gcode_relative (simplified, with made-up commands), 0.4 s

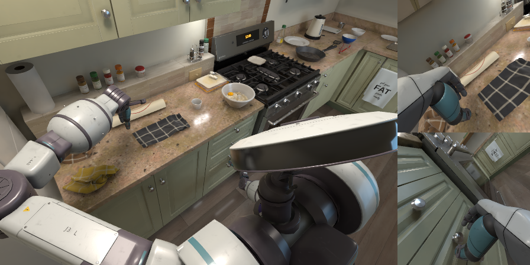R 640 -580 502, 97 5 -26, 6 -100 1, 55, tips 21 20 153, 30 96 154, 6 96 154. L 829 96 1099, 1 0 -100, -98 18 -1, 34, tips 21 -31 154, 30 -85 154, 6 -85 154. Base. Camera 32 287 1796, 55 -45 -71, -60 -80 4

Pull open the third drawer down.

T1 G91 G1 X9.8 Y0.7 Z-0.8 A0.0 B0.0 C0.0 S55.5
T2 G91 G1 X0.0 Y0.0 Z0.0 A0.0 B0.0 C0.0 S34.1
